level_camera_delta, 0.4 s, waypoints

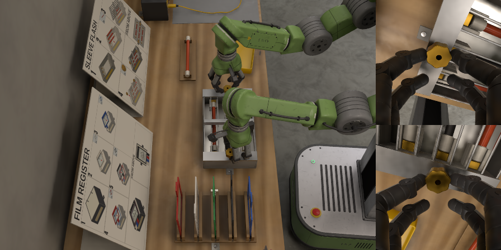R 72 1270 984, 0 100 0, -96 0 -28, 25, tips 19 -21 146, 18 21 147, -18 20 147, -18 -20 147. L 92 1270 724, 0 100 0, -32 0 95, 25, tips 18 20 147, 18 -21 146, -18 -20 146, -18 20 147. Base. Camera 1349, -4 84 54, 100 4 0

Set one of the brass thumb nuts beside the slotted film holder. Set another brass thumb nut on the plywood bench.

R495499498500468500482t500511496i500483494m500484494r500516494 L498500504500468500484t500489497i500511496m500511497r500487496 B500500500
